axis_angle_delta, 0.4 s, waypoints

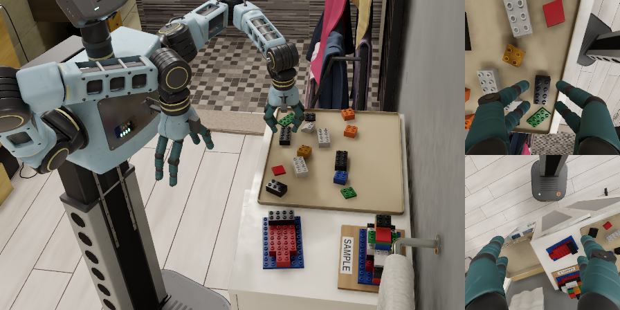R 338 -84 285, 0 0 -100, 0 100 0, 112, tips 19 -66 131, 19 66 131, -19 66 131, -19 -66 131. L 322 361 69, 0 0 -100, -87 -50 0, 39, tips 19 28 131, 19 -27 131, -19 -28 131, -19 27 131. Base. Camera 984 -759 1062, -47 61 -64, 83 55 -8

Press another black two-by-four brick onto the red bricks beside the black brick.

right position: 0.0 -0.1 0.0; rotation: 0.10 -0.99 -0.02 0.1
left position: -0.8 1.6 -2.0; rotation: 0.02 0.03 -1.00 5.3; gripper: 3.8; thumb: 0.0 0.0 0.0; index: 0.0 0.0 0.0; middle: 0.0 0.0 0.0; ring: 0.0 -0.1 0.0
base: 0.0 0.0 0.0
